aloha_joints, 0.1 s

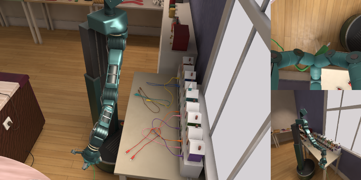R joints 57 48 48 -26 -60 -156, 352 -536 163, -17 -7 -98, -20 98 -3, 1, tips 0 -10 137, 5 3 135, -9 5 137. Torso joints 737. Base. Camera 939 -867 1309, -47 57 -67, 77 64 2
[0.986, 0.834, 0.831, -0.453, -1.052, -2.723, 0.00, 0.000, -0.010, 0.137, 0.005, 0.003, 0.135, -0.009, 0.005, 0.137, 0.737, 0.000, 0.000, 0.000]

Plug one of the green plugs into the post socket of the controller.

[0.986, 0.834, 0.835, -0.452, -1.054, -2.725, 0.00, 0.000, -0.002, 0.131, -0.003, -0.001, 0.129, 0.001, -0.001, 0.129, 0.737, 0.000, 0.000, 0.000]
